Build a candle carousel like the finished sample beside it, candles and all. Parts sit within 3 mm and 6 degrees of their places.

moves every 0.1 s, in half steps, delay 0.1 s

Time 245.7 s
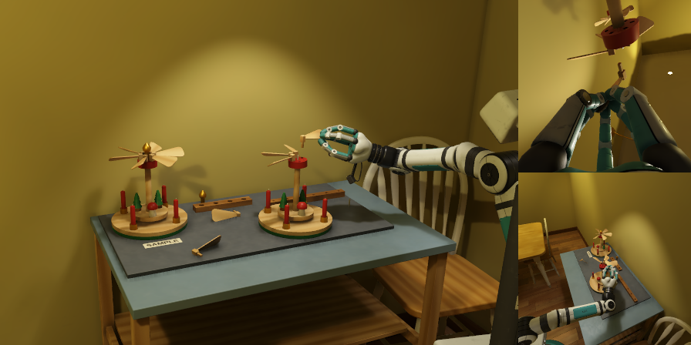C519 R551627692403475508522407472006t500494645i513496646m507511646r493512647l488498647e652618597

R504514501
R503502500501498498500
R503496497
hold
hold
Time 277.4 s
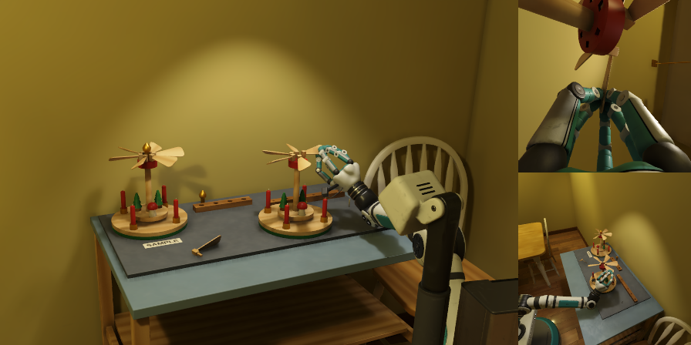C519 R551635692440441554576436515008t500484645i508497647m499504648r491514643l490495646e604650559

Rt499502499
R503498497t499502499
Rt499502499
Rt499502499
Rt499502499
Rt499502499
Rt499502499i486505490m491483488l513510491
Rt500501500i493503496m496492495r502497499l506506496
Rt500499500i500500501m500500499r500501500l500501500
R503500500i501500500m501501498l499500500
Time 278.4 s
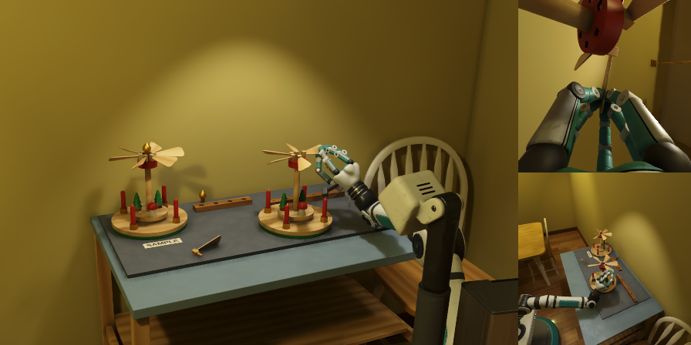C519 R551635692440441554576436515009t500484645i508497647m499504648r491514643l489495646e604651560

R503504500t500499500m501501498r499500500
Rt500499500i500500499m501501498r499500500l499500500
R503502497t500498500i500499499m501501499l498500500
Rt500494500i504498499m504504499r497504500l494499499
Rt500490500i510496499m509510500r493509501l486498499
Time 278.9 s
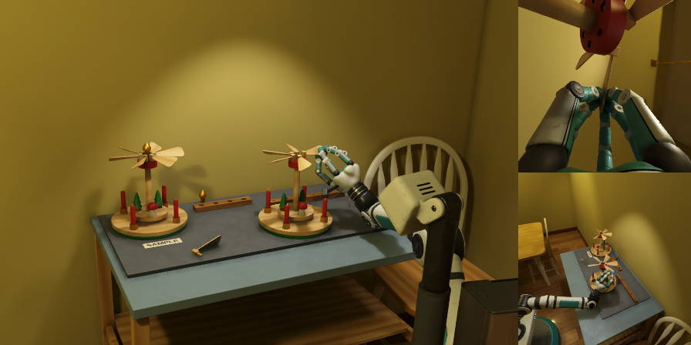C519 R551636692440441554576436515013t500482645i511497648m501506646r489516644l488494647e604651560

Rt500488501i517495500m514515502r490513502l485497500
Rt500487501i518495500m516518501r489514502l485497501
R503500497t500489501i515496500m513515501r491511502l489497501
R505502494t500494500i509497500
R512506489t500499500r498503501
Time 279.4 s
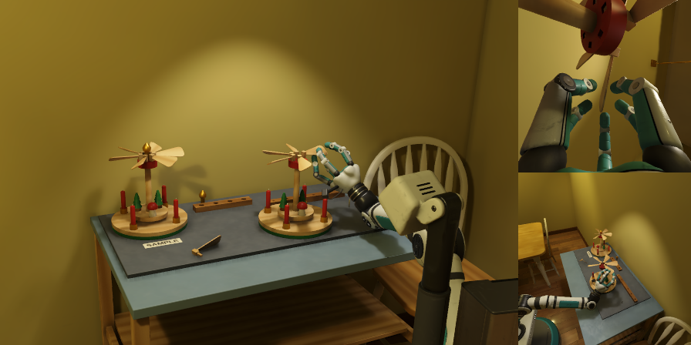C519 R551637692440441554576436515051t500466646i528491647m516523646r478530646l470490646e604651560

R522512482r500500501
R529506472t500502500r501499500
R532494461500502500500r502498500
R521464453500506500500r502497500
R502432447500510500500r502497500
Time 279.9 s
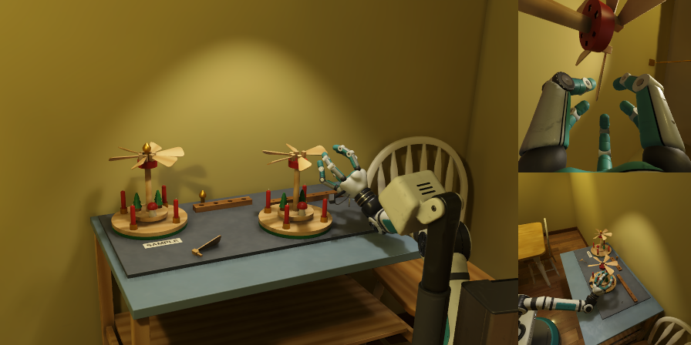C519 R557638686440441554576436514057t500465646i533489647m520528647r477532647l467489647e607647555

R479410441497514500500r502497500
R464402437494518501500
R450402441488522498500
R441412449481524497500r501499500
R427434460474522494500
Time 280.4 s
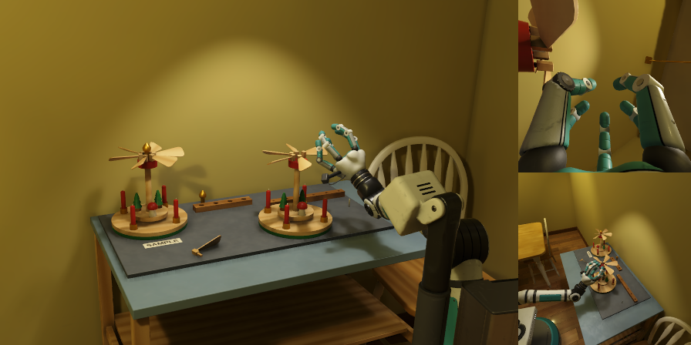C519 R551616671449444565577437506054t500465646i533489647m520528647r479529647l467489647e606637532

R414460473466518490500
R398490475462508484500
R388512472461498478500
R387530467464490475500
R391542462463484472500
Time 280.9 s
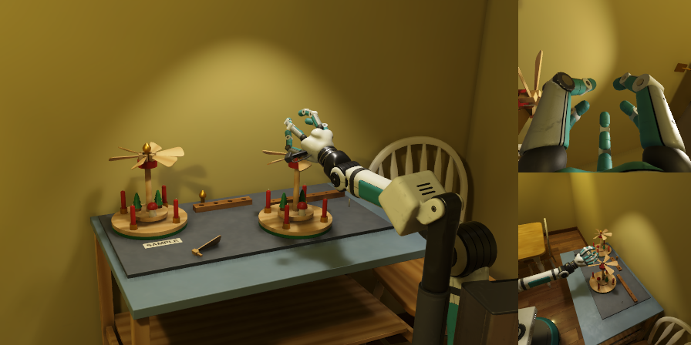C519 R525609664453472584570431517053t500465646i533489647m520528647r480528647l467489647e604634522

R405554455463484469500
R416566448461484465500
R425576443460482464500
R439582442459480461500
R449586439461474465500
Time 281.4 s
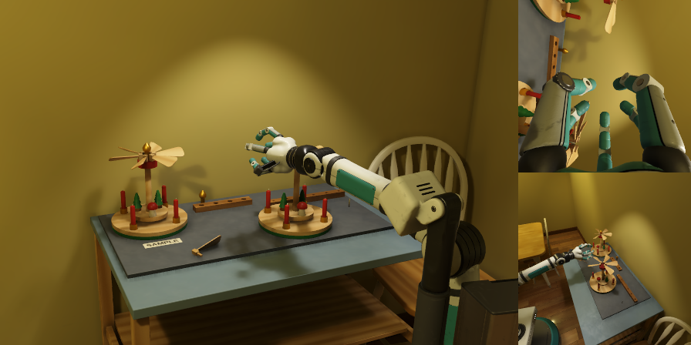C519 R499627651439518578544426551053t500465646i533489647m520528647r480528647l467489647e599635524

R449588437462466471500
R453592443462462474500
R457600454464462475500
R465606473464464478500
R474608491464468481500
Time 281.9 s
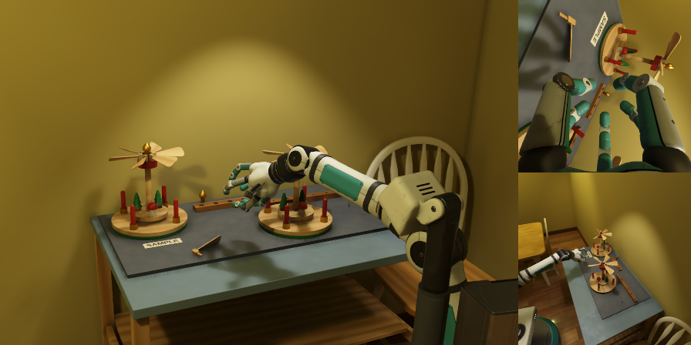C519 R485653635432558545504442581053t500465646i533489647m520528647r480528647l467489647e592639531

R482594503472476487500
R489566504481484492500
R496534502488490495500
R502512501
hold
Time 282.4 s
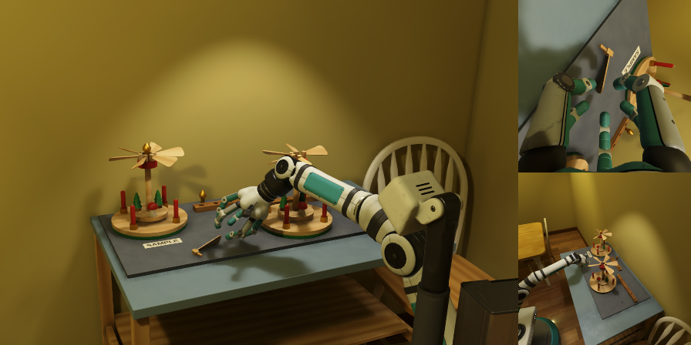C519 R480675634433573516481463591053t500465646i533489647m520528647r480528647l467489647e584646544

hold
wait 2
R500498500i499500500
R493506499t500503500i496501500m498497500r502497500l504501500
R484516500t500504500i495502500m497496500r503496500l505501500
R475526502502498501500t500504500i495502500m497496500r503496500l505502500
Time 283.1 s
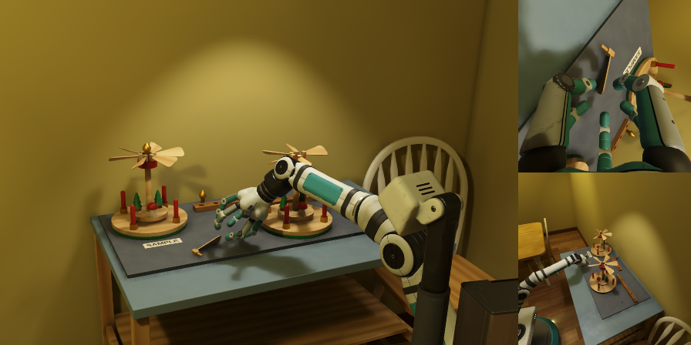C519 R479676634433573515481463591052t500466646i532489647m520528647r480528647l467489647e583647545

R468530504t500504500i495502500m497496500r503496500l505502500
R472526503t500504500i495502500m497496500r503496500l505502500
R483516502t500504500i495502500m497496500r503496500l505502500
R496506499t500504501i495502500m497495500r503495500l505502500
Rt500504501i494502500m497495500r503495500l505502500
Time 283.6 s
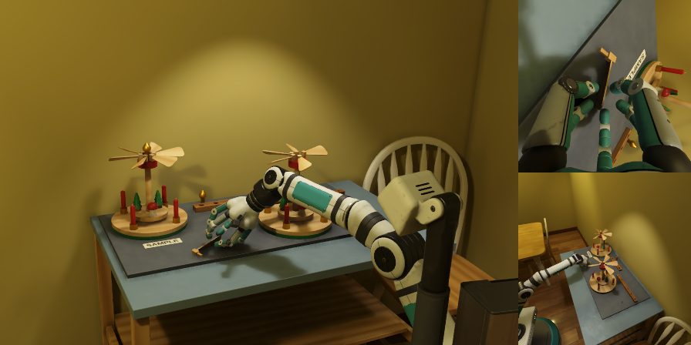C519 R472683635433573515480463591038t500473646i525492647m516522647r484522647l475492647e579650548

Rt500505500i494502500m497495500r503495500l505501500
Rt500506500i494502500m497495500r504495500l505501500
Rt500506500i494502500m497495500r504495500l505501500
Rt500505500i494502500m496495500r504495500l505502500
Rt500506500i494502500m496495500r504495500l505502500
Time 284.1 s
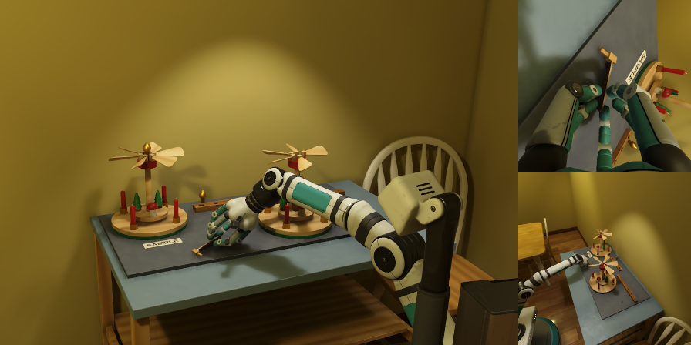C519 R472683635433572515480463591023t500480647i517495647m512515647r489515647l482494647e579650547

Rt500506499i494502499m496495499r504495499l506502499
Rt500506499i493502499m496495499r504495499l506502499
Rt500501499i493502499m496495499r504494499l501500499
Ri492502501
Ri492502500m496494500r504493501
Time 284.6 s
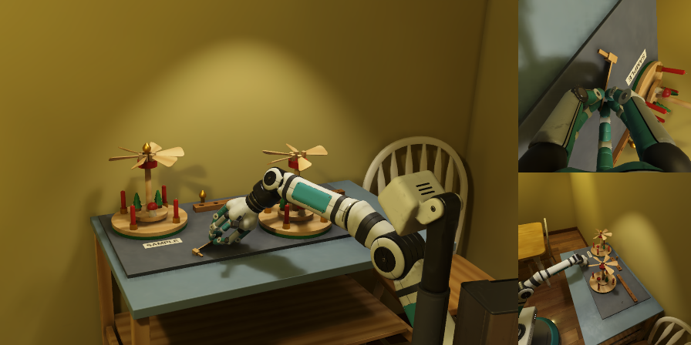C519 R472683635433572515480463591010t500486647i511497648m507510647r493510648l487495647e579650547

Rt500501500m495493502r505493501
Rt500503499i491503495m495493498r505493497l504503498
Rt500508496i486505490m493490490r508490489l510505494
R501496498t500512493i481507486m489485485r511485485l515506491
R501488498i481507487r511486486l515506491
